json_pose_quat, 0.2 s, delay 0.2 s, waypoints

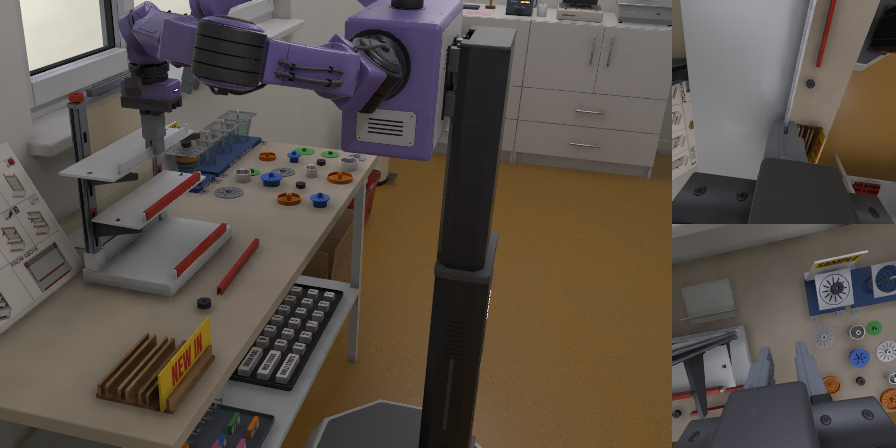R 595 -182 1073, 29 -1 -96, -1 -100 1, 27. L 449 269 1080, -1 0 -100, -100 1 1, 3. Base. Camera -199 1437 1521, 23 -88 -41, -96 -27 3
{"right": {"position": [0.595, -0.182, 1.073], "rotation": [0.005, 0.989, -0.004, 0.149], "gripper": 0.027}, "left": {"position": [0.449, 0.269, 1.080], "rotation": [0.002, 0.705, -0.709, -0.002], "gripper": 0.003}, "base": [0.000, 0.000, 0.000]}

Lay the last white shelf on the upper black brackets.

{"right": {"rotation": [0.005, 0.989, -0.005, 0.149]}, "left": {"position": [0.456, 0.150, 1.071], "rotation": [-0.001, 0.709, -0.705, 0.001], "gripper": 0.000}, "base": [0.000, 0.000, -0.001]}
